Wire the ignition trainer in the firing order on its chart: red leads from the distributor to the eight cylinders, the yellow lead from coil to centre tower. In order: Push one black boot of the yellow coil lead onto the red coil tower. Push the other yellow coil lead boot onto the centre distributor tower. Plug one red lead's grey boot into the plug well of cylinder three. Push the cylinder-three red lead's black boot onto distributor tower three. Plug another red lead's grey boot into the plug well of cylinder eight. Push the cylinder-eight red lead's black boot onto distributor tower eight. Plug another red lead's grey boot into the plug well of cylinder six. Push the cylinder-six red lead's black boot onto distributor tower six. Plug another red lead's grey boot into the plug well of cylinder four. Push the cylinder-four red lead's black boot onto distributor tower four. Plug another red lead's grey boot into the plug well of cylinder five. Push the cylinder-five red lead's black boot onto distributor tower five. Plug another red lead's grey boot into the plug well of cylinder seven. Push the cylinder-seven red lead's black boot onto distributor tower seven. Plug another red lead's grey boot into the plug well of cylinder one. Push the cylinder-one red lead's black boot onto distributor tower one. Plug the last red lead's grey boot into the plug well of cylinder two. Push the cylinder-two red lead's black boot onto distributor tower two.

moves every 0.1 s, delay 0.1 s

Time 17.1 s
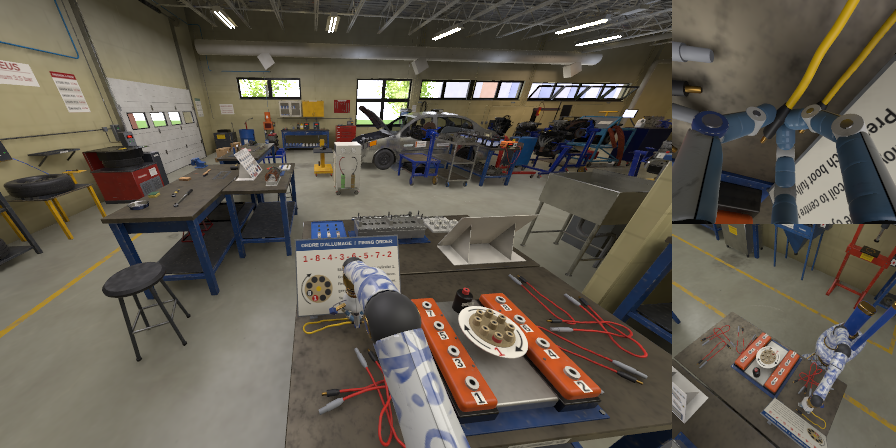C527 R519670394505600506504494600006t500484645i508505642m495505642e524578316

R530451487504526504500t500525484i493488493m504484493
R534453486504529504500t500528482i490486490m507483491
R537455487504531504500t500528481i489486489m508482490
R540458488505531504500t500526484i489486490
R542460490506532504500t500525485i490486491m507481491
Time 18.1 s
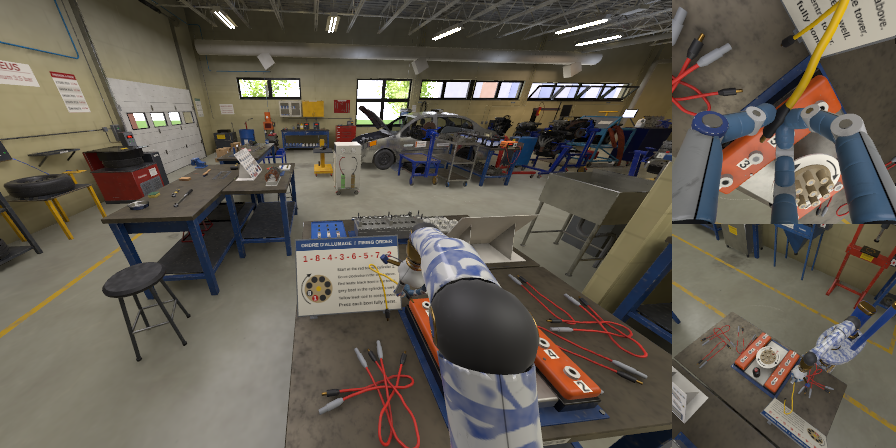C527 R560627385506595532591482536006t500483645i507504642m494504643e537550288

R546472502520528504500
R548473504522527504500
R548475507524526504500t500526483i492485491m504482492
R550478511526524504500
R550481515527521503500
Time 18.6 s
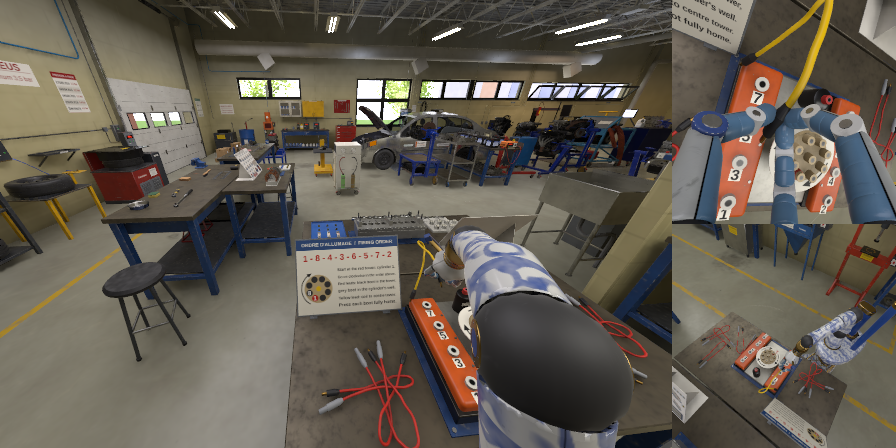C527 R586613389520577561598488483006t500483645i508504642m494504643e541545279

R552485519527517501500
R550491522525512498500i493484491m504483492
R541498519519508495500
R531504515513504494500
R522505513511502495500
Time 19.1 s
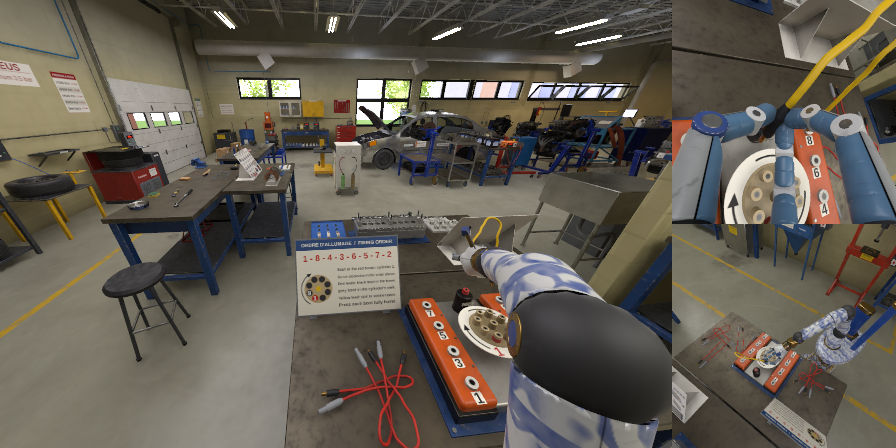C527 R609609399536549579592497460006t500483645i508504642m494504642e554547281

R522504513511502495500t500527482i494484491m503483493
R524513517512501494500
R526527522513500494500
R523537520511499496500
R514542513507499499500
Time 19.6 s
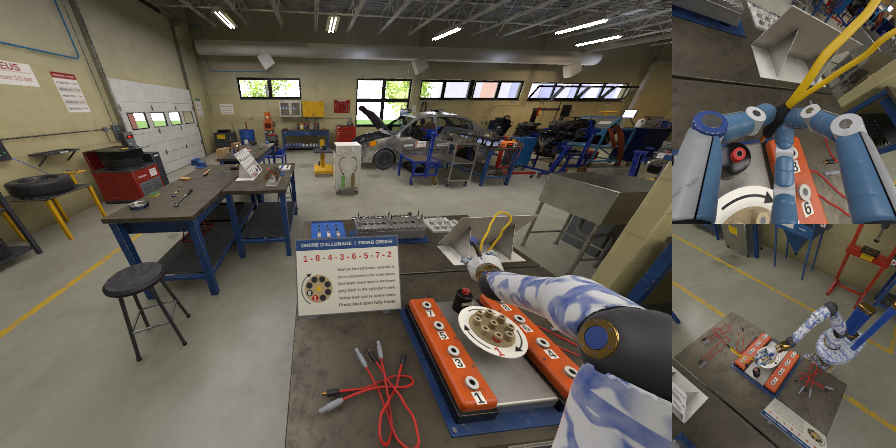C527 R621616407542532585590497457006t500483645i508504642m494504642e575555284

R505539506
R501535503
R500530501t500524485i497486495m501486496
R499528500t500520489i500489497m498489498
R499520500
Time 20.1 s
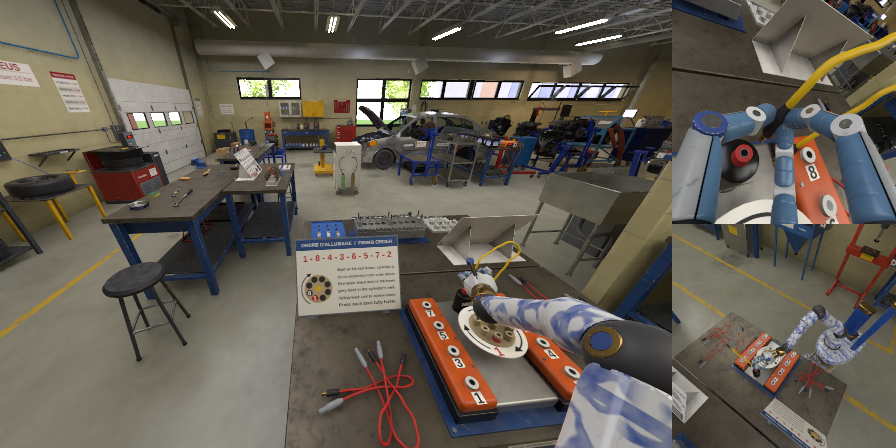C527 R624636409541528587590498457006t500483645i508504642m494504643e590569291

Rt500521487m499488497
Rt500523486
hold
hold
Rt500522487
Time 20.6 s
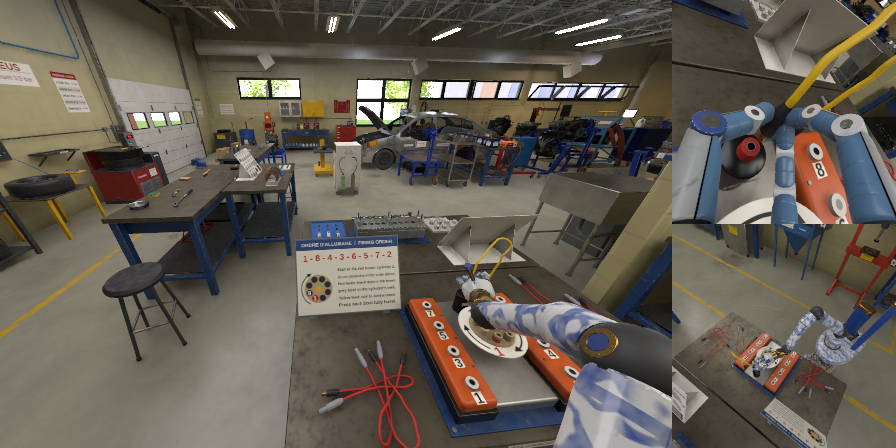C527 R623638409541528587591498458009t500482646i508506643m493506643e590570292

R499502499500500499500
R496505499499499497500
R495506499499499497500
hold
R499501500
